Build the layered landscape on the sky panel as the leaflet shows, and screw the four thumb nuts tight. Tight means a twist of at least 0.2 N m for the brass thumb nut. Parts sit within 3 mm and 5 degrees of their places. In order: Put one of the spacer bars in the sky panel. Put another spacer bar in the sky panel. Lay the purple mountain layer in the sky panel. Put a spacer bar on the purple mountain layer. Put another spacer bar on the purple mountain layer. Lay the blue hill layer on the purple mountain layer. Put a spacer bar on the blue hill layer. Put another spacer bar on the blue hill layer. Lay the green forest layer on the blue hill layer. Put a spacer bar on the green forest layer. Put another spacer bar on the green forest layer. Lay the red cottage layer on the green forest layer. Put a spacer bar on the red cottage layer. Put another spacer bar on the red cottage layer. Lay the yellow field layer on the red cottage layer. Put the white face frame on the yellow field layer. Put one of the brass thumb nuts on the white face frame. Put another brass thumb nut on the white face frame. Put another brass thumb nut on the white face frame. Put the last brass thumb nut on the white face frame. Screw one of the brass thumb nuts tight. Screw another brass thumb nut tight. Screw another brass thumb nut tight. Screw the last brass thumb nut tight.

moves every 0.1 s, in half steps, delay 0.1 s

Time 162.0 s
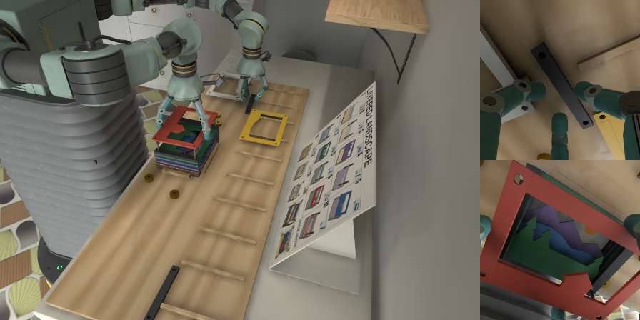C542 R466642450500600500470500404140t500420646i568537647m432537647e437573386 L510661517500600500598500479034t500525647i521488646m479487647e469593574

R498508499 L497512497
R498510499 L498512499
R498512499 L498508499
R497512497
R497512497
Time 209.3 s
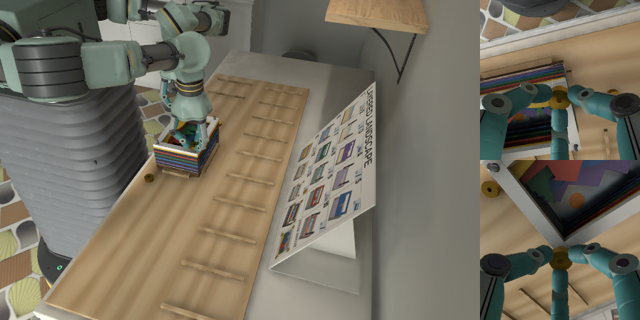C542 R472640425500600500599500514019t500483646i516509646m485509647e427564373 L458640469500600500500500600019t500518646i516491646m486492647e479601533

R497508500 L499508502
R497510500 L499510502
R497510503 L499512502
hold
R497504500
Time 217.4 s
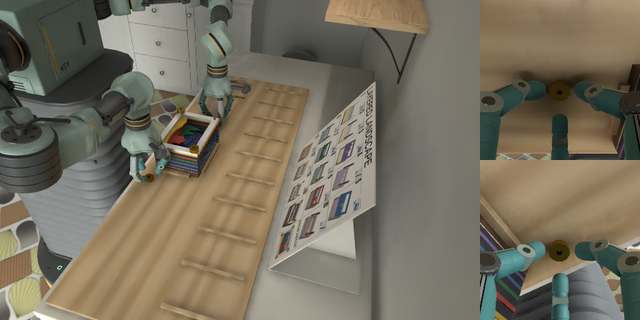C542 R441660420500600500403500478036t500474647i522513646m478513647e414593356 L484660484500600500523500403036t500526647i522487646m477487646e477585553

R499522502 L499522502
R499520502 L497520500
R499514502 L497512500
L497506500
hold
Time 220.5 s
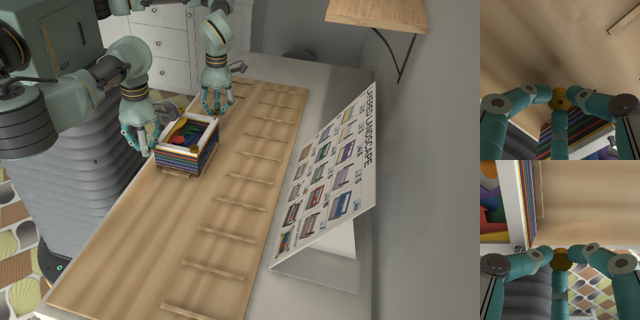C542 R442640423500600500441500419018t500483646i515509646m485509646e416575358 L484647477500600500595500469019t500516647i515491646m485490646e478583547

R506474521500356500500 L496448463500358500500m512508493
R506480521500356500500 L496450463500358500500
R505484519500356500500 L496454463500358500500
R508488519500356500500 L495458465500358500500
R506492518500356500500 L495464465500358500500
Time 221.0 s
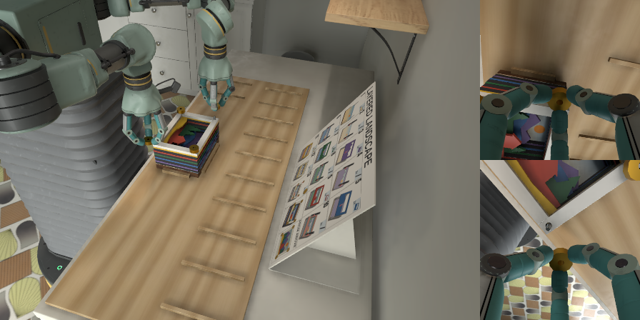C542 R444637426500600500531500405018t500483646i515509646m485508646e418567362 L483638470500600500581500558019t500516647i515491646m485491646e479584540

R506494521500356500500 L496468466500360500500e504522454
R506498521500356500500 L496478466500366500500
R506500521500358500500 L497488469500376500500
R505502519502364501500 L496502473498394499500
R506504518500372500500 L496516479500412500500
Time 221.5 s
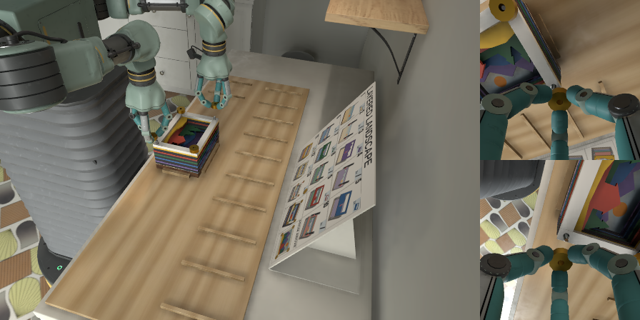C542 R445637430500600500595500469018t500483646i515509646m485508646e420562367 L483635463500600500509500600019t500516647i515491646m485491646e480588532

R504506514500390500500 L496526486500440500500
R503508513500408500500 L496528492500464500500
R501508508500434500500 L498520499t500490496i489507495m510507495
R499510507500456500500 Lt500492496i491506496m508506496
hold
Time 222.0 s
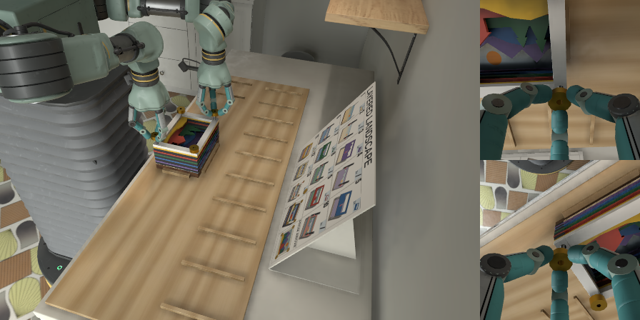C542 R446639432500600500596500527018t500483646i515509646m485508646e422561369 L483639461500600500482500598019t500516647i516491646m484491646e480593530

hold
R499500502500496500500
hold
hold
hold
hold
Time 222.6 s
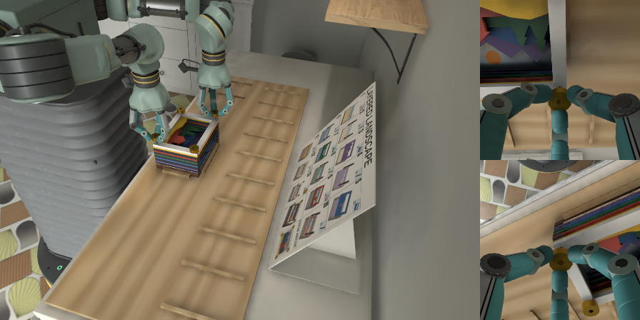C542 R446639432500600500595500531018t500483646i515509646m485508646e423561369 L483639461500600500482500598019t500517646i516491646m484491646e480593530

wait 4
R497500503 L499498502
R497502503 L497500500
R497506503 L496504502
R497508500 L496508502
R497510500 L496510502
R497510500 L499512502
R499508502 L497510500
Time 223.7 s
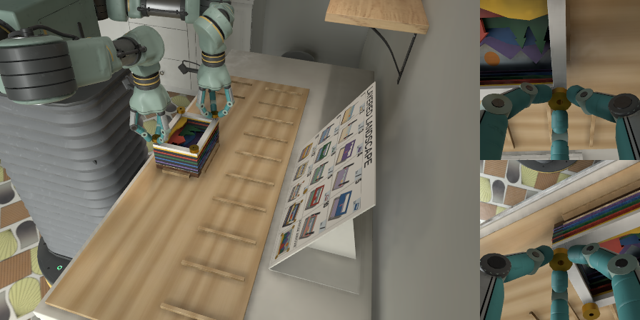C542 R446641433500600500595500531018t500483646i515509646m485508646e423563369 L483641461500600500482500598019t500517646i516491646m484491646e480594531

hold
Rt500510496m515493492
hold
hold
R497498503500548500500 L499498502500546500500
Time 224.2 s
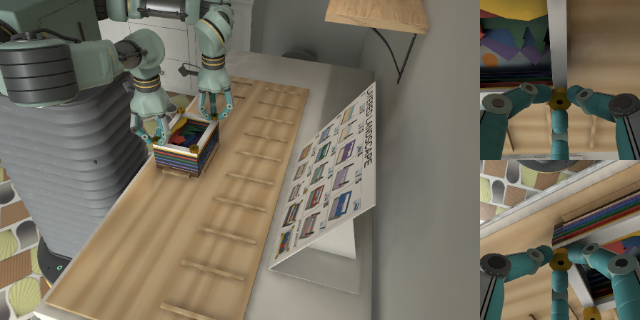C542 R446642433500600500595500531018t500483647i515509646m485509646e423563369 L483642461500600500482500598019t500517646i516491646m484491646e480595531

R497498503500598500500 L499498502500592500500
R497498503500640500500 L499496502500632500500
R497498503500658500500 L499496502500650500500
R499498504498664499500 L500496503500656500500
R499498504498668499500 L499496502500658500500t500490496i490507494m511506495
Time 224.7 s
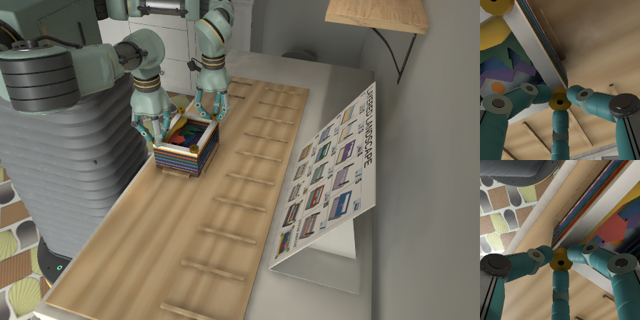C542 R446642433500600500593500464018t500484646i516508646m485510646e424567368 L483642461500600500545500589019t500517647i515491646m484492646e480589531

R500498503498668499500m514490491 L499498502500658500500t500489495i488508493m512506494
R500498503500668500500 L499498502500658500500i488509493m513507493
R500498503500668500500 L500496500500658500500t500489495
R499498502498670499500 L500496500500658500500
R499496502498670499500 L498496499500658500500
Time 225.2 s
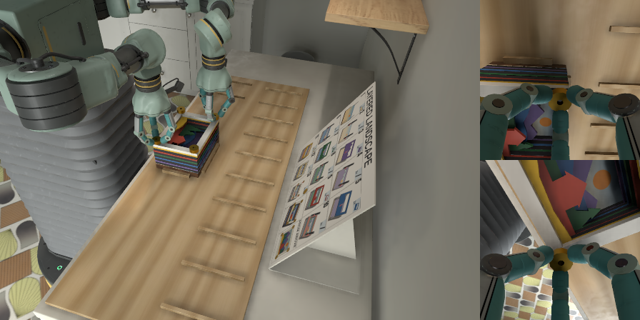C542 R447642433500600500510500401018t500484646i515509646m485509646e425574367 L483642462500600500600500506019t500516646i515491646m484491646e480581532

R500496500498670499500 L497496500500660500500
R500498500498668499500 L497496500500660500500e497476497
R500498500498668499500i485495493m514490492 L497496500500660500500
R498498499498668499500 L497496500500658500500
R498496499498668499500 L497496500500658500500
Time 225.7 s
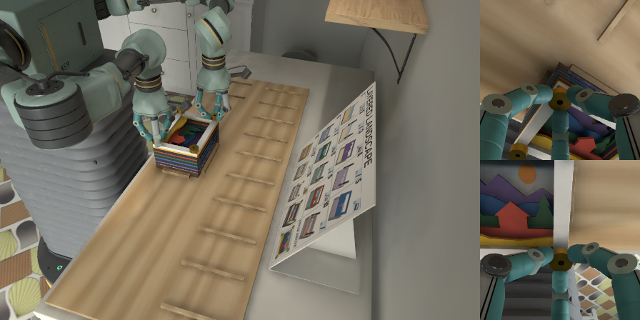C542 R447642433500600500415500447018t500484646i515509646m485509646e425582367 L483642461500600500555500417019t500516646i515491646m484491646e479575531

R497496500501668498500 L497496500500658500500
R497496500500668500500e502556501 L496496502500658500500
R497498500500668500500 L496496502500660500500
R497496500498668499500 L496496502500660500500
R496498502498668499500 L497498503500660500500
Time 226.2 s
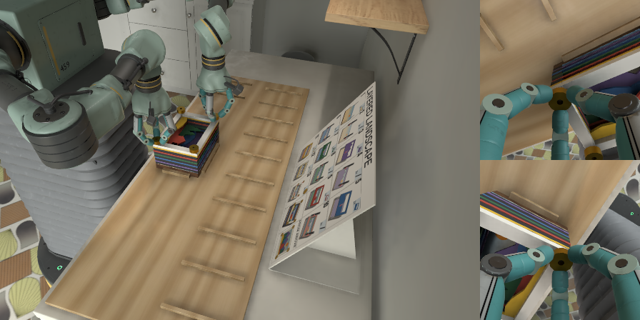C542 R447642432500600500414500552018t500484646i515509646m485509646e425592366 L483642461500600500456500410019t500516646i515491646m484491646e478570530

R496496502498668499500 L497496503500658500500
R496496502500668500500 L497496503500658500500
R496496502500668500500 L497496503500658500500
R496496502500670500500 L497496503500660500500
R495496503498670499500 L497496503500660500500
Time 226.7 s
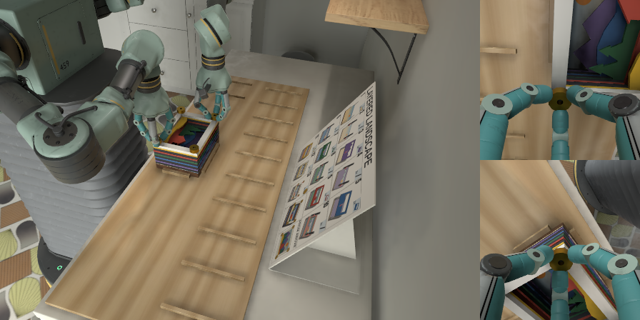C542 R447642432500600500508500600018t500484646i515509646m485509646e426601368 L483642461500600500400500493019t500516646i515491646m484491646e477566530

R496496505498668499500 L499496502500660500500
R496496505500660500500e504556521 L499496502501650498500
R497496503500618500500 L499496502500612500500
R497496503500572500500
L499496502500530500500
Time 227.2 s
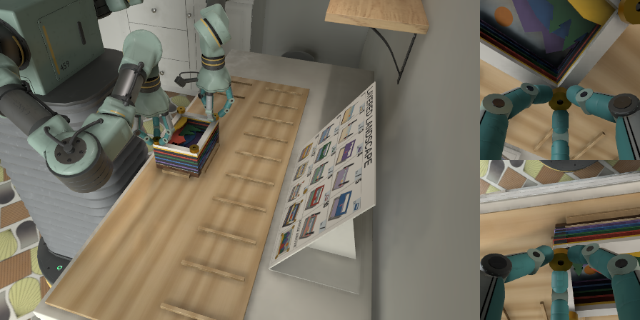C542 R446642432500600500588500547018t500484647i515509646m484509646e426610372 L483642461500600500435500576019t500516647i515491646m484491646e476564529

hold
hold
hold
R497498500t499507496i490496495m512494494 L499498502t500491496i491507495m510504495
Rt500503499i496499499m504498499 Lt500497499i497502499m504502499
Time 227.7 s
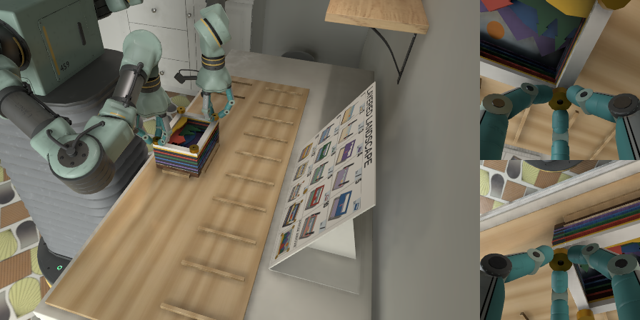C542 R446642433500600500592500539018t500484647i515509646m484509646e426610372 L483642461500600500442500581019t500517647i515491646m484491646e476563529

Rt500499500i501500500m499500500 Lt500501500i501500500m499500500
R499498502500498500500t500498500i502501500m498501500 L499498502500498500500t500502500i502499500m498499500
R499494502500490500500t500497500i503502500m497501500 L499494502500492500500t500503500i502499500m497498500
R499488502500478500500t500496500i503502500m497502500 L499488502500478500500t500504500i503498500m496498500
R499482502500446500500t500489500i509505500m492505500e502468488 L496482502500446500500t500511499i508495499m491495500
